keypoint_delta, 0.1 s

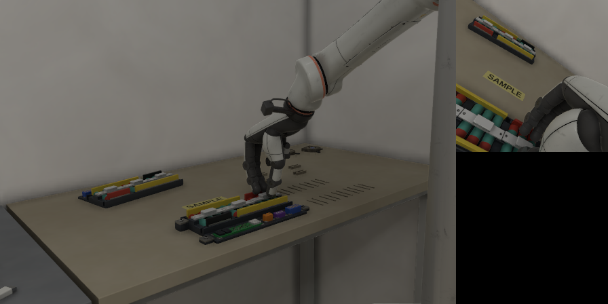R 75 297 1002, -3 100 3, -55 -4 83, 17, tips 21 45 177, 34 82 178, 10 84 178, -14 58 86, -31 57 78. Base. Camera 1149, -1 21 98, 100 3 0

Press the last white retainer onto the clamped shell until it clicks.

R500497499502500497497500504t500501500i500503500m500502500r500500503l500499503 B500500500
